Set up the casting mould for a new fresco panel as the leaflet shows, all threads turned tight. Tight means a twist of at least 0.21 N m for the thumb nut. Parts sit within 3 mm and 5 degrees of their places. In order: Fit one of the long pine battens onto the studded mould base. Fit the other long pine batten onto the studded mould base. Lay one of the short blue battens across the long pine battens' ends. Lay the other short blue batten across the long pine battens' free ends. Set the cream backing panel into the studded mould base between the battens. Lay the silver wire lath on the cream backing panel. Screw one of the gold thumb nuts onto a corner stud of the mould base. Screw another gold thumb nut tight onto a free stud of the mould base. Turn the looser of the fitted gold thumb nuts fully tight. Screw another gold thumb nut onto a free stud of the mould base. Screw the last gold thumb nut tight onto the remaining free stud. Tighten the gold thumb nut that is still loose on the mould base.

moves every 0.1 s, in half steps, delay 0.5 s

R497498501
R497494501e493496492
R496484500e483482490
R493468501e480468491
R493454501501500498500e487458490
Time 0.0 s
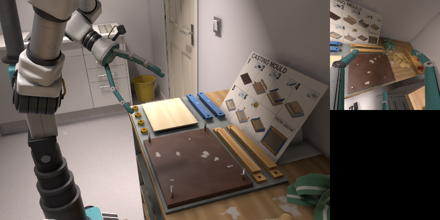C528 R486582445576558471465499406175t500404700i583548700m417548700e456497393

R495442502e491454487
R497432501e491454481
R497436501e492454483
R497438501e494454484
R497446501e497454492
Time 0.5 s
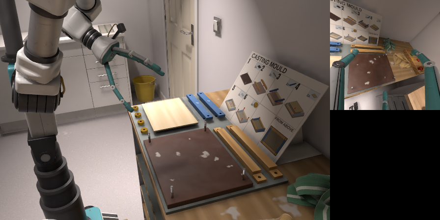C528 R485580445576558471465499406175t500404700i583548700m417548700e453494392

R497446503e499454493
R497448501e501454494
R497446501e500452491
R499444502e500452491
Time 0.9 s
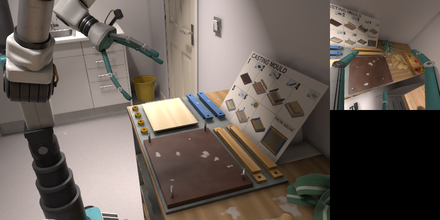C528 R485570445576558471465500406175t500404700i583548700m417548700e451486391

R498446504e502452492
R498446504e502452492
R497448503e501452494
R497448501e501452494
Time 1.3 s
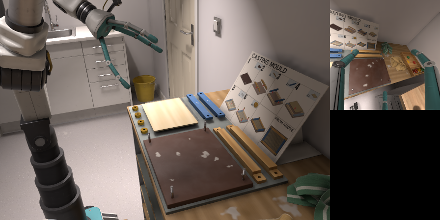C528 R485561445576558471465499406175t500404700i583548700m417548700e450477390

R497450501e503452495
R497454501e506452496
R497464503499500502500e509460500
Re507476499
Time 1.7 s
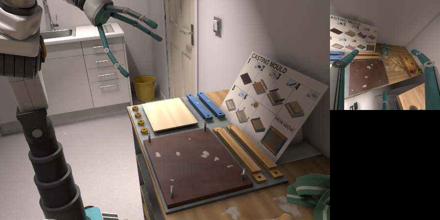C528 R485552445576558471465499406175t500404700i583548700m417548700e450468390

hold
hold
hold
hold
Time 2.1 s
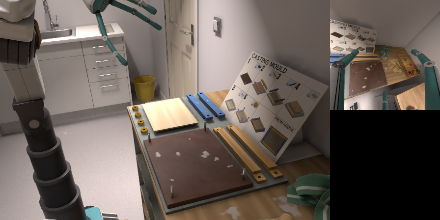C528 R486543445576558471465500406175t500404700i583548700m417548700e450459391

hold
B500502499
B502512494
B505528486
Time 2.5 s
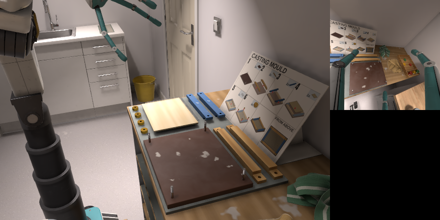C528 R486541445576558471465499406175t500404700i583548700m417548700e451455392

B508543478
B509554473
B510558471
R492494512 B510556472
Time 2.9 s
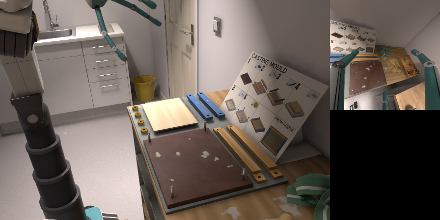C528 R486541445576558471465499406175t500404700i583548700m417548700e451455392

B509546476
B506533482
B503517490
hold
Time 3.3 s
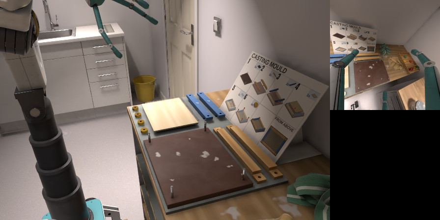C528 R480541455573559466458500409175t500404700i583548700m417548700e443454406

hold
hold
hold
hold
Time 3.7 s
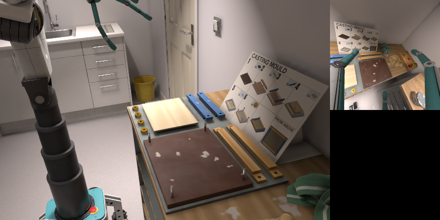C528 R474540471572557460453498412175t500404700i583548700m417548700e434455420

hold
hold
hold
hold
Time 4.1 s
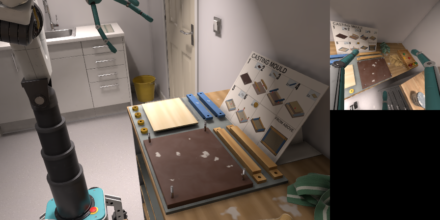C528 R476541465571559461453499412175t500404700i583548700m417548700e433457416

hold
hold
hold
hold
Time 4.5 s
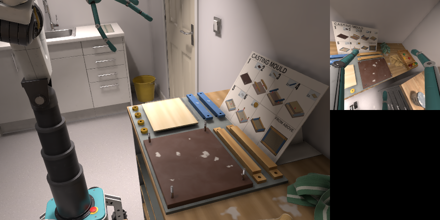C528 R475541468571558461453499412175t500404700i583548700m417548700e433455420

R495500502
R493504501503502503500
R490510498506504507500e491504481
R485516493508506512500e484504473
